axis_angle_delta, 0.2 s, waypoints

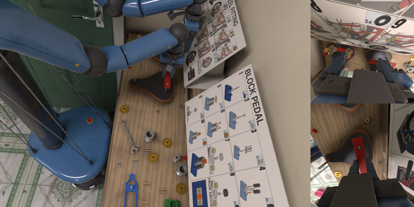R 546 66 136, -1 0 -100, 100 0 -1, 25. L 610 185 224, 0 0 -100, 0 -100 0, 94. Base. Camera 432 -544 865, 7 52 -85, 99 3 11

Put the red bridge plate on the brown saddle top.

right position: 0.0 0.0 -5.4; rotation: -0.02 0.01 -1.00 0.6; gripper: 1.6
left position: 0.0 0.0 0.0
base: 0.1 0.0 0.0
